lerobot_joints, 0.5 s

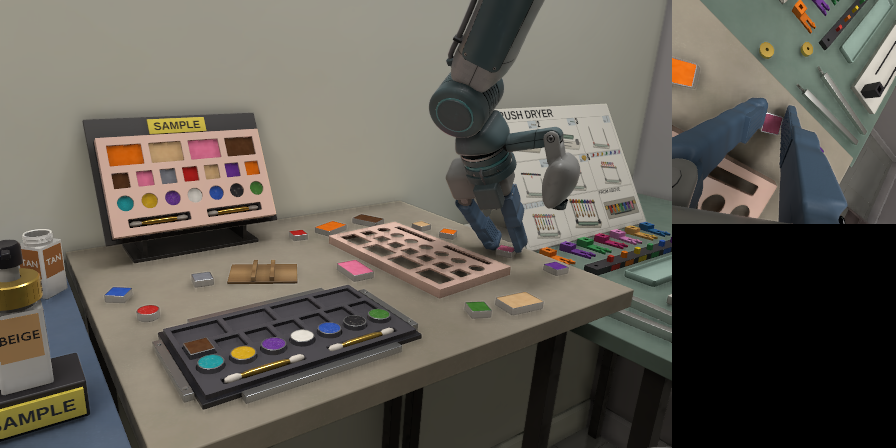R joints 46 30 111 -51 38 -100, 324 -484 23, -22 -47 -85, -97 -1 25, 22. Torso joints 121. Base. Camera 132 315 291, 51 -80 -31, -84 -55 2
{"j1.pos": 46.5, "j2.pos": 29.5, "j3.pos": 111.0, "j4.pos": -50.9, "j5.pos": 38.5, "j6.pos": -100.0, "grip.pos": 24, "t1.pos": 121.0, "forward.pos": 0.0, "left.pos": 0.0, "turn_left.pos": 0.0}

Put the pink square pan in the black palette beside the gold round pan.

{"j1.pos": 46.4, "j2.pos": 28.6, "j3.pos": 110.8, "j4.pos": -49.8, "j5.pos": 39.3, "j6.pos": -101.4, "grip.pos": 18, "t1.pos": 121.0, "forward.pos": 0.0, "left.pos": 0.0, "turn_left.pos": 0.0}
